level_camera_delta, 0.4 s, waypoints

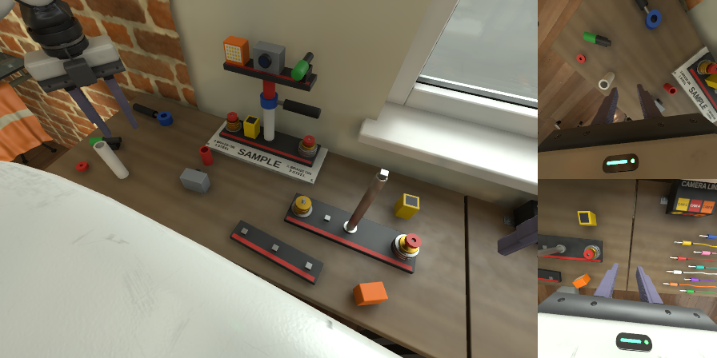R 386 361 125, 0 100 -1, 88 0 -47, 42. L -324 363 406, 1 100 0, 86 -1 51, 45. Base. Head 28 54. Camera 513, 0 81 59, 100 0 0

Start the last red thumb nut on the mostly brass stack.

R415535544500500500500 L361552502500497501500 B500500500
